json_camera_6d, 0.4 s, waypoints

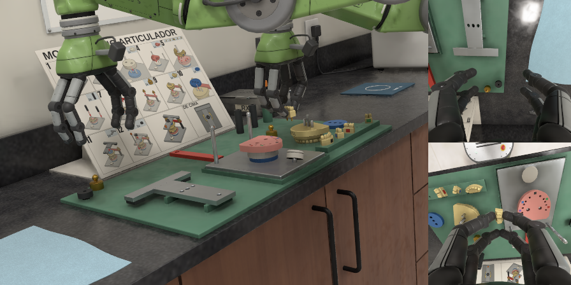R 131 -68 1096, 9 94 32, -74 28 -61, 9, tips 18 -13 146, 18 12 146, -18 6 146, -18 -6 146. L -188 -24 919, 13 96 25, -66 27 -70, 80, tips 18 48 147, 18 -48 147, -18 -48 147, -18 48 146. Base. Camera 327, -13 -96 -25
{"right": {"position": [0.131, -0.068, 1.096], "rotation": [0.664, 0.183, -0.725, -0.742, 0.280, -0.609], "gripper": 0.009, "thumb": [0.018, -0.013, 0.146], "index": [0.018, 0.012, 0.146], "middle": [-0.018, 0.006, 0.146], "ring": [-0.018, -0.006, 0.146]}, "left": {"position": [-0.188, -0.024, 0.919], "rotation": [0.739, 0.078, -0.669, -0.662, 0.270, -0.700], "gripper": 0.080, "thumb": [0.018, 0.048, 0.147], "index": [0.018, -0.048, 0.147], "middle": [-0.018, -0.048, 0.147], "ring": [-0.018, 0.048, 0.146]}, "base": [0.000, 0.000, 0.000]}

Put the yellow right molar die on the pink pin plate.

{"right": {"position": [0.089, -0.054, 1.071], "rotation": [0.668, 0.188, -0.720, -0.741, 0.258, -0.620], "gripper": 0.000, "thumb": [0.018, -0.007, 0.144], "index": [0.018, 0.001, 0.142], "middle": [-0.018, -0.002, 0.142], "ring": [-0.018, 0.002, 0.142]}, "left": {"position": [-0.187, -0.024, 0.919], "rotation": [0.739, 0.078, -0.669, -0.662, 0.271, -0.699], "gripper": 0.081, "thumb": [0.018, 0.047, 0.146], "index": [0.018, -0.049, 0.147], "middle": [-0.018, -0.048, 0.147], "ring": [-0.018, 0.048, 0.146]}, "base": [0.000, 0.000, 0.000]}
